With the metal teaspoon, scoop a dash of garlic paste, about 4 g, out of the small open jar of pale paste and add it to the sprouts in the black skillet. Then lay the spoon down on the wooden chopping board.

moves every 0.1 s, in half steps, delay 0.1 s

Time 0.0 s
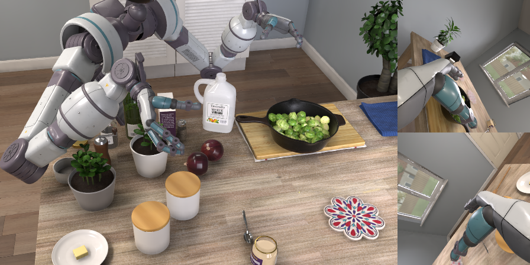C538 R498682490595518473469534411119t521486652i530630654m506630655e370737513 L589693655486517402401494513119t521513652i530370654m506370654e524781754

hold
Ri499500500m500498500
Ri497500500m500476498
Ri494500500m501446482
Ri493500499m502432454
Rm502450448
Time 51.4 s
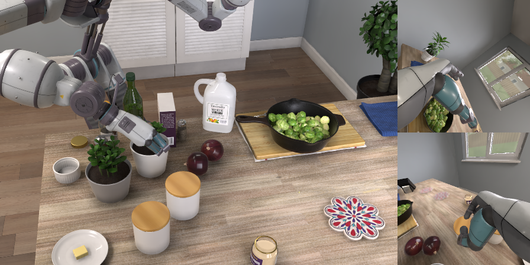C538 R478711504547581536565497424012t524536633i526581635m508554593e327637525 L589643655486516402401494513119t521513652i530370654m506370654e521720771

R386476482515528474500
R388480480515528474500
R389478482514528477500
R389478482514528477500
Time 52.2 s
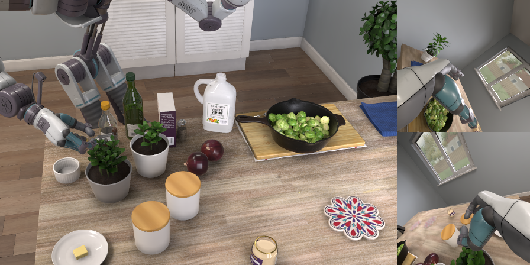C538 R429700496584550522526498404012t524536633i526581635m508554593e295622561 L589643655486516402401494513119t521513652i530370654m506370654e521720771

R433562502506494492500
R446588507503484497500e538480449
R451600511503478500500e540504439 L500500497
R456600514501476502500
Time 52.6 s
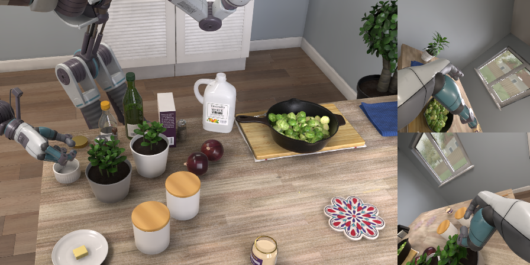C538 R416713497585544528531499405012t524536633i526581635m508554593e298613559 L589643655486516402401494513119t521513652i530370654m506370654e521720771

R461594513500476503500
R471570509498482501500
R481548509500488500500
R491522505
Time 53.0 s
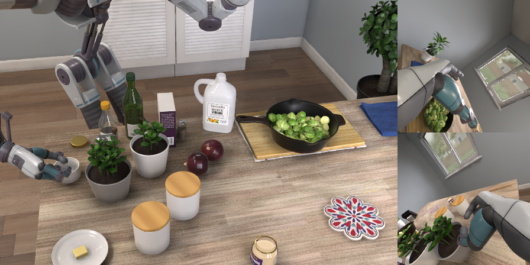C538 R408730499580545540545499411012t524536633i526581635m508554593e306617547 L589643655486516402401494513119t521513652i530370654m506370654e521720771

R497508503
hold
hold
hold
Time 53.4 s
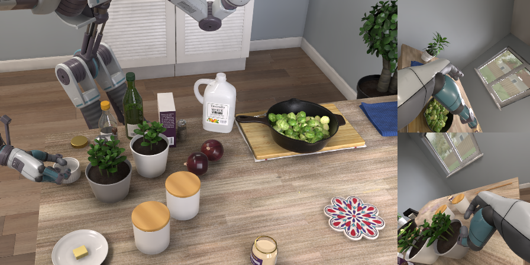C538 R407732500579545541546500411012t524536633i526581635m508554593e307619545 L589643655486516402401494513119t521513652i530370654m506370654e521720771

Rt500494506i499510505m500502506
Rt500470517i498531508m498515527
Rt498442512i501554504m497557546
Rt496433496i504558495m497588536
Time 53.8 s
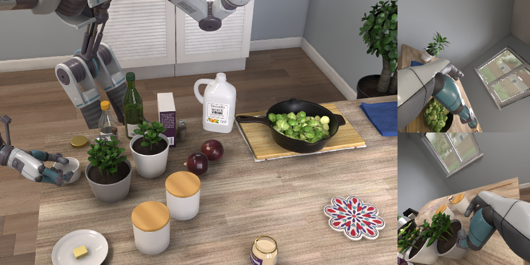C538 R407732500579545541546500411040t524520646i524600642m508561610e307619545 L589643655486516402401494513119t521513652i530370654m506370654e521720771

Rt497448482i505547488m499590511
Rt496472482i504528489
Rt501490490m501525491
Rt501497495
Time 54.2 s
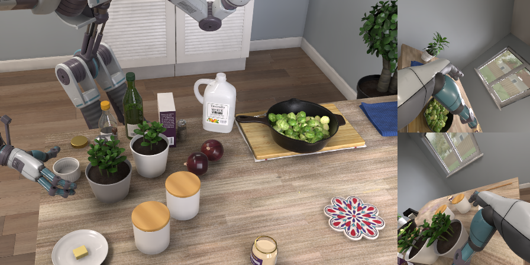C538 R407732500579545541546500411119t520457633i529657632m505656633e307619545 L589643655486516402401494513119t521513652i530370654m506370654e521720771

Rt502499498
Rt500501500i500498502m500498502
R504506502t500505504i500495505m500494505
R511514504t500508508i500491508m500491508
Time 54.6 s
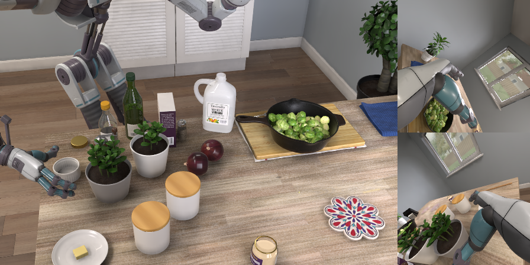C538 R407732500579545541546500411119t521456630i530659631m506660632e307619545 L589643655486516402401494513119t521513652i530370654m506370654e521720771

R521528509t500508509i500495505m500495505
R526538512500500503500t500503505i500495505m500496505
R531546515t500503503i500499501m500499501e511536480
R536546517t500503501i500496502m500498501e514540477
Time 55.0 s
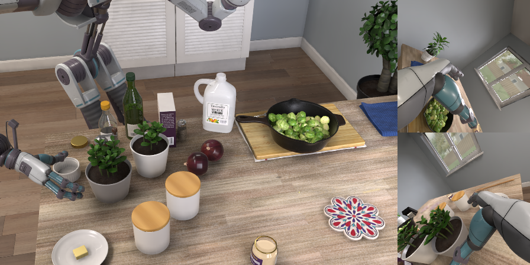C538 R412738502579545541546500411119t521464639i530652639m506652640e309623542 L589643655486516402401494513119t521513652i530370654m506370654e521720771

R537540518t500499499i500498502m500498502e517536477
R534534518t500501501i500499500m500499500e517530480
R536528517t500506503i500495502m500496501e513524484
R534522518t500499500i500500501m500499501
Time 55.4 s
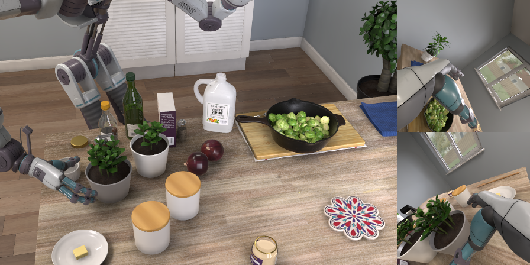C538 R419746505579545541546500411119t521466640i530649640m506650641e312630538 L589643655486516402401494513119t521513652i530370654m506370654e521720771

R534520518t500501500i500499501m500499501
R531520518t500508504i500495503m500497502
R530516516t500500499i500501499m500501500
R526514515t500498499i500502499m500501500
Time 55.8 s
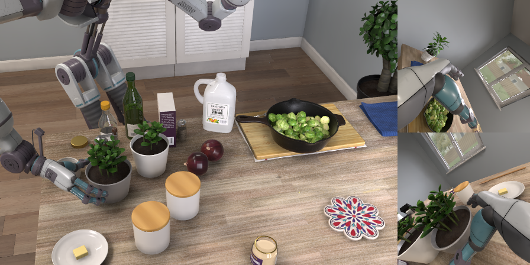C538 R426751509579545541546500411119t521471643i530645643m506647642e315634534 L589643655486516402401494513119t521513652i530370654m506370654e521720771

R522514513
R519512510
R514508507
R508504503500498500500
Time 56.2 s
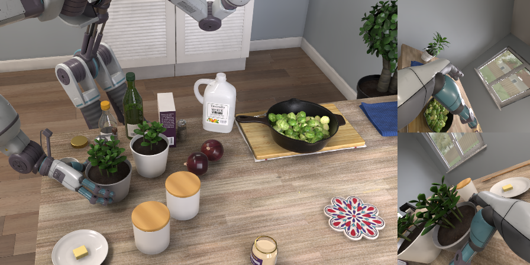C538 R431753511579546541546500411119t521467641i530648641m506649642e318637532 L589643655486516402401494513119t521513652i530370654m506370654e521720771

R504502502
hold
hold
hold
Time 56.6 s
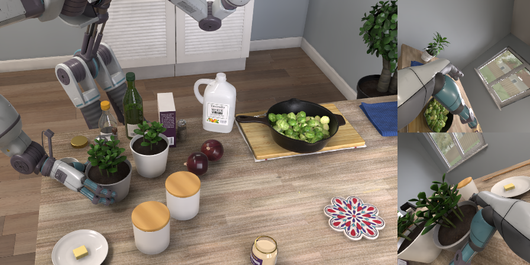C538 R431754512579546542547500412119t521467641i530648641m506649642e319638531 L589643655486516402401494513119t521513652i530370654m506370654e521720771

Rt500504502i500497503m500496503
Rt500508504i500493505m500493505
Rt500511506i500490507m500490507
Rt500510506i500489508m500489508
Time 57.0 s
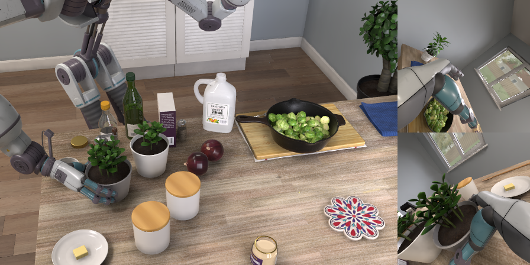C538 R431754512579546542547500412119t521472643i530644644m506645645e319638531 L589643655486516402401494513119t521513652i530370654m506370654e521720771

Ri500489507m500489507
Rt501496498i500498501m500488505
Rt501491494i500500498m500488503
Rt501499498i500494502m500501499
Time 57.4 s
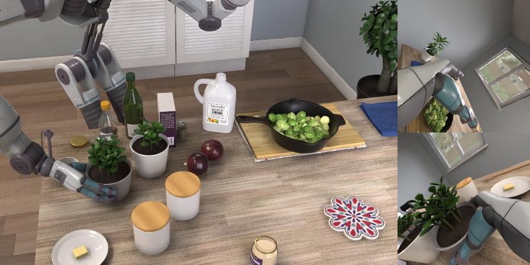C538 R431754512579545542547500412119t521475646i530637650m506631654e319638531 L589643655486516402401494513119t521513652i530370654m506370654e521720771

Rt500506502i500490505m500503499
Rt500509504m500503499
Rt500507503i500491504
Ri500491503
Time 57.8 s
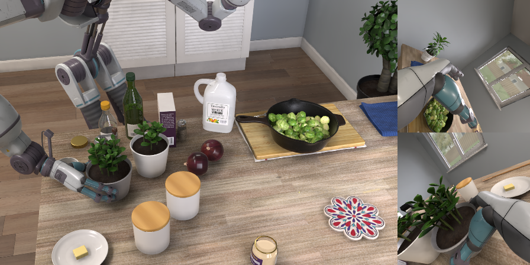C538 R431754511579545542547500412119t521477646i530635652m506631653e319638531 L589643655486516402401494513119t521513652i530370654m506370654e521720771

Rt500506502m500499501
R503500503t501506502i500491503
hold
hold
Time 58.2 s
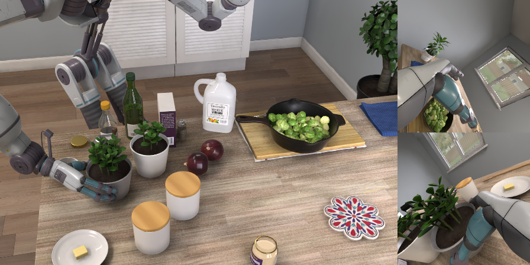C538 R431754512579545542547500412119t521478647i530633652m506630654e319638531 L589643655486516402401494513119t521513652i530370654m506370654e521720771

R503498497498496501500
R502498496498490501500
R501498492500482500500
R499500490501474502500
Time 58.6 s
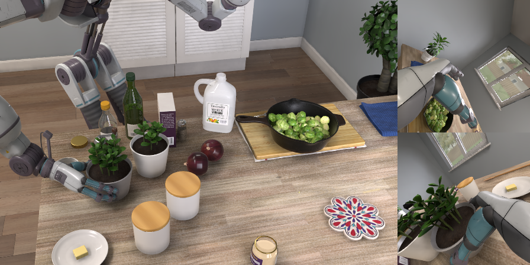C538 R431754511577545545551500414119t521478647i530633652m506630654e319638531 L589643655486516402401494513119t521513652i530370654m506370654e521720771

R498498486501470502500
R495498485498468501500
R495500485500466500500t500506502i500491503m500497501
R495500485500464500500
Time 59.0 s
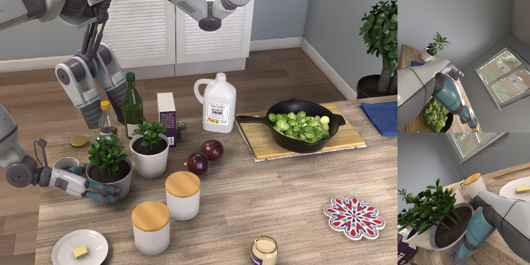C538 R430753509565546561568500427119t522481648i529630653m506630654e323639528 L589643655486516402401494513119t521513652i530370654m506370654e521720771

R497500487500466500500t499505502i500492503m500496501
R495500488500466500500t499505502i500491503m500496501
R495500488500466500500t500505502m500497500
R495502491500464500500m500497500
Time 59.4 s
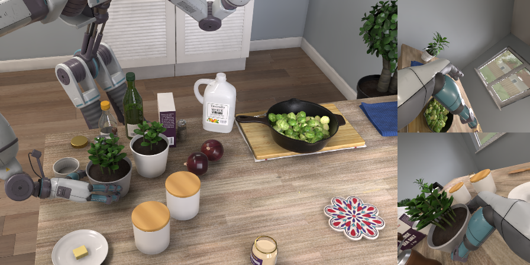C538 R429753507551545573582500443119t521486650i529626655m506626655e328642524 L589643655486516402401494513119t521513652i530370654m506370654e521720771

R496502493500464500500t500503501i500493502
R498500494500472500500t500503501i500492501m500498500
R499500498500484500500
Rt500502501
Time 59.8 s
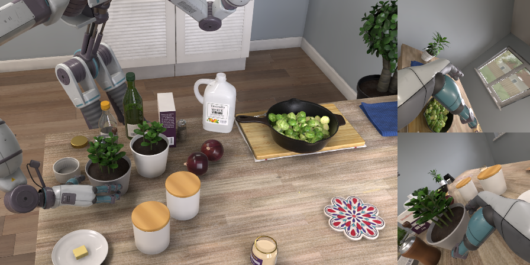C538 R427753505532545583593501464112t521491652i529624655m506623655e334648520 L589643655486516402401494513119t521513652i530370654m506370654e521720771

Rt500502502i501501500m500501500
R500500500500500500500t500501501i501502499m500502499
Rt500500501i501503499
hold
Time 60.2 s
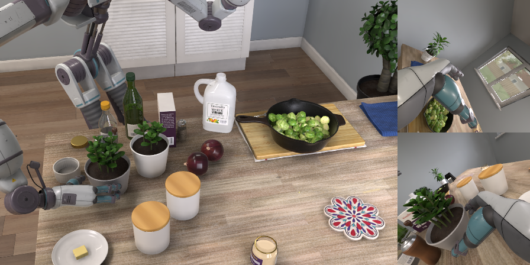C538 R427754505531545584594501465111t521493653i530624655m506624655e335648520 L589643655486516402401494513119t521513652i530370654m506370654e521720771

Rt500499500i500501500
hold
Rt500498499i500501500m500502500
Rt500495498i500504499m500506500
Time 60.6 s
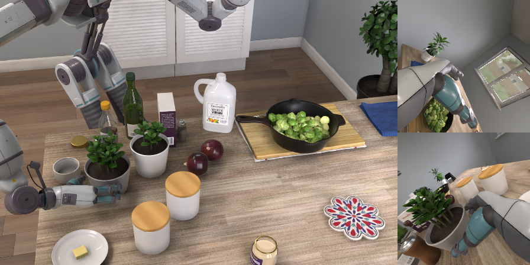C538 R427753505531545584594501465113t521492653i530625654m506624654e335648520 L589643655486516402401494513119t521513652i530370654m506370654e521720771

Rt500491497i500508498m500509499
Rt500489496i500510496m500511497
Rt500488494i500511494m500511494
Rt500488493i500512493m500511493
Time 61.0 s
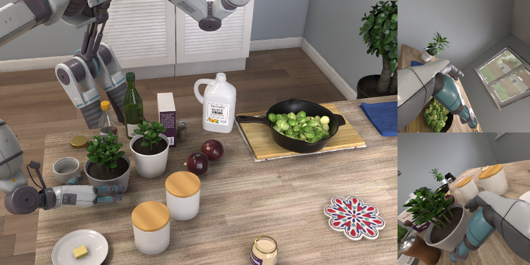C538 R427753505531545584594501465119t521482650i530634652m506635652e335648520 L589643655486516402401494513119t521513652i530370654m506370654e521720771

Rt499489493i500512492m500511492
Rt498489493i500511490m500511491
Rt500489491i500511490m500511491
hold
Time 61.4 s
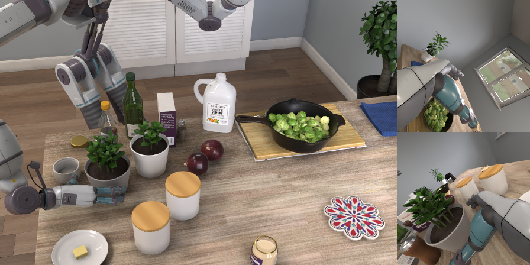C538 R427753505531545584594501465119t520468641i530647642m506648642e335648520 L589643655486516402401494513119t521513652i530370654m506370654e521720771

Ri500505496
hold
R498498501500502500500
R500496506500504500500
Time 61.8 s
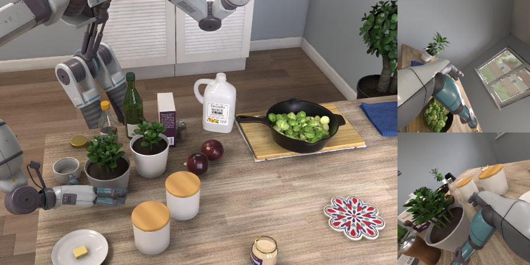C538 R427753505531545584594501465119t521462635i530654637m506654638e335648520 L589643655486516402401494513119t521513652i530370654m506370654e521720771

R501492510500508500500
R502486514502512499500
R503480519502516499500
R504478523502520499500
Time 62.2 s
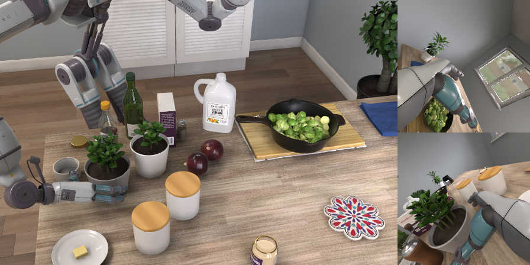C538 R428752507535545582592501460119t521462635i530654637m506654638e333646521 L589643655486516402401494513119t521513652i530370654m506370654e521720771

R504478526502520499500
R505484524500518497500
R507494520500514497500
R507502518502510499500
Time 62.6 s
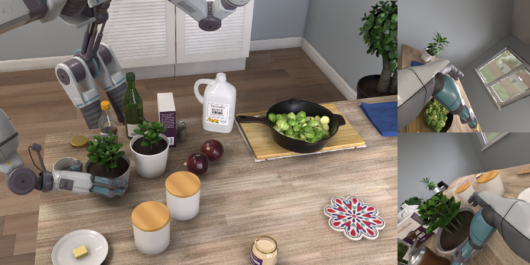C538 R430747512548544576585500447119t521462635i530654636m506654638e327640525 L589643655486516402401494513119t521513652i530370654m506370654e521720771

R510508518504508499500
R510510518503508497500
R510510518502506499500
R511510519502506499500t501501500
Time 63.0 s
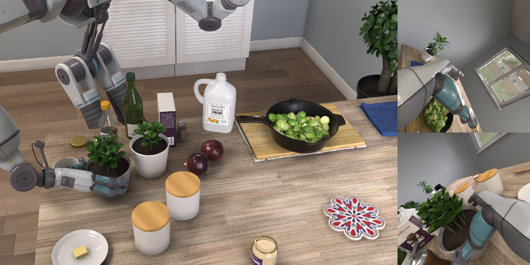C538 R431749515553542574581500442119t521461635i530654636m506654638e326640526 L589643655486516402401494513119t521513652i530370654m506370654e521720771

R512510516502506499500
R512508514502504499500t501502501
R508504509
Rt500503502
